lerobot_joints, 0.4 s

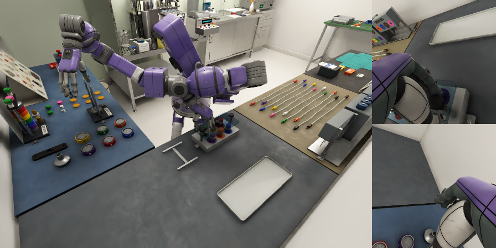R joints 54 118 23 91 -64 90 -169, 402 -418 307, 0 0 -100, 100 0 0, 96, tips 15 -12 123, 21 106 124, 4 106 125, -13 107 122. L joints 167 16 -101 115 121 -112 173, 384 68 103, 0 0 -100, -14 -99 0, 24, tips 15 -27 125, 23 -67 126, 6 -66 126, -10 -40 66. Torso joints 252. Base. Camera 1034 27 672, -77 -4 -64, -6 100 1
{"right_j1.pos": 53.9, "right_j2.pos": 118.1, "right_j3.pos": 23.0, "right_j4.pos": 90.5, "right_j5.pos": -63.7, "right_j6.pos": 90.3, "right_j7.pos": -168.9, "right_grip.pos": 100, "right_thumb_x.pos": 14.9, "right_thumb_y.pos": -12.1, "right_thumb_z.pos": 123.1, "right_index_x.pos": 21.1, "right_index_y.pos": 105.7, "right_index_z.pos": 124.2, "right_middle_x.pos": 3.9, "right_middle_y.pos": 106.3, "right_middle_z.pos": 125.3, "right_ring_x.pos": -12.5, "right_ring_y.pos": 106.7, "right_ring_z.pos": 121.6, "left_j1.pos": 166.9, "left_j2.pos": 15.9, "left_j3.pos": -101.5, "left_j4.pos": 115.4, "left_j5.pos": 121.3, "left_j6.pos": -112.3, "left_j7.pos": 172.7, "left_grip.pos": 25, "left_thumb_x.pos": 15.0, "left_thumb_y.pos": -26.9, "left_thumb_z.pos": 124.7, "left_index_x.pos": 23.4, "left_index_y.pos": -66.5, "left_index_z.pos": 125.7, "left_middle_x.pos": 5.8, "left_middle_y.pos": -65.8, "left_middle_z.pos": 125.7, "left_ring_x.pos": -9.9, "left_ring_y.pos": -40.2, "left_ring_z.pos": 65.8, "t1.pos": 251.7, "forward.pos": 0.0, "left.pos": 0.0, "turn_left.pos": 0.0}

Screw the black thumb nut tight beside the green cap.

{"right_j1.pos": 53.9, "right_j2.pos": 118.1, "right_j3.pos": 23.0, "right_j4.pos": 90.6, "right_j5.pos": -63.7, "right_j6.pos": 90.3, "right_j7.pos": -168.9, "right_grip.pos": 100, "right_thumb_x.pos": 14.9, "right_thumb_y.pos": -12.0, "right_thumb_z.pos": 123.1, "right_index_x.pos": 21.1, "right_index_y.pos": 105.6, "right_index_z.pos": 124.2, "right_middle_x.pos": 3.9, "right_middle_y.pos": 106.3, "right_middle_z.pos": 125.3, "right_ring_x.pos": -12.6, "right_ring_y.pos": 106.7, "right_ring_z.pos": 121.6, "left_j1.pos": 167.3, "left_j2.pos": 17.6, "left_j3.pos": -99.5, "left_j4.pos": 120.3, "left_j5.pos": 116.0, "left_j6.pos": -111.1, "left_j7.pos": 164.2, "left_grip.pos": 5, "left_thumb_x.pos": 17.2, "left_thumb_y.pos": -47.8, "left_thumb_z.pos": 118.1, "left_index_x.pos": 22.2, "left_index_y.pos": -55.5, "left_index_z.pos": 122.8, "left_middle_x.pos": 5.8, "left_middle_y.pos": -56.2, "left_middle_z.pos": 121.6, "left_ring_x.pos": -9.9, "left_ring_y.pos": -40.2, "left_ring_z.pos": 63.3, "t1.pos": 251.8, "forward.pos": -0.1, "left.pos": 0.0, "turn_left.pos": 0.0}
